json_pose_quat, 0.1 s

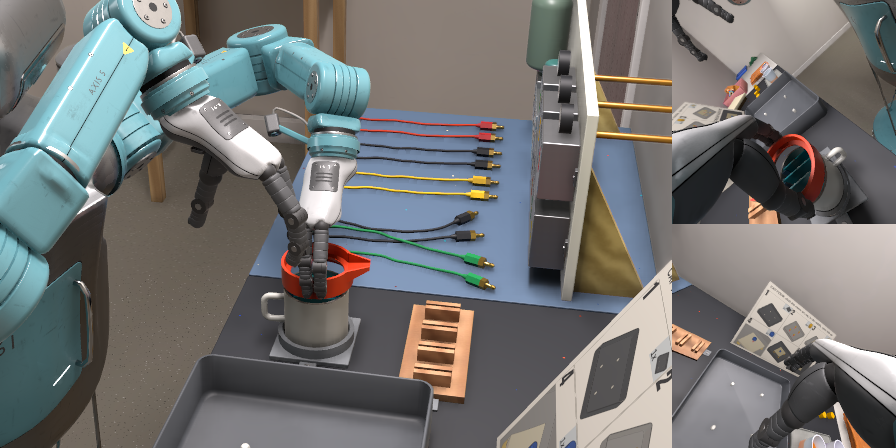R 459 44 303, 0 0 -100, 100 0 0, 96, tips 15 -12 123, 21 106 124, 4 106 125. L 400 276 117, 0 1 -100, -40 92 1, 85, tips 15 3 124, 21 -97 125, 4 -97 125. Base. Camera 935 -632 788, -42 76 -50, 87 49 0
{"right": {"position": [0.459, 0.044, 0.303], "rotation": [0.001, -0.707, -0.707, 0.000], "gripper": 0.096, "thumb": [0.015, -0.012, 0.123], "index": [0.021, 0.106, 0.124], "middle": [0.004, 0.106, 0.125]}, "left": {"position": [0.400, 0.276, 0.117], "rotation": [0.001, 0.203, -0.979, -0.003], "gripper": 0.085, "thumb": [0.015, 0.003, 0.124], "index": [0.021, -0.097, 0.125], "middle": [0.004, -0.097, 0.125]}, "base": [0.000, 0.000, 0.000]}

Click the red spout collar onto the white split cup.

{"left": {"position": [0.400, 0.276, 0.113], "rotation": [0.004, 0.203, -0.979, 0.002], "gripper": 0.070, "thumb": [0.016, -0.030, 0.124], "index": [0.020, -0.075, 0.126], "middle": [0.005, -0.085, 0.125]}}
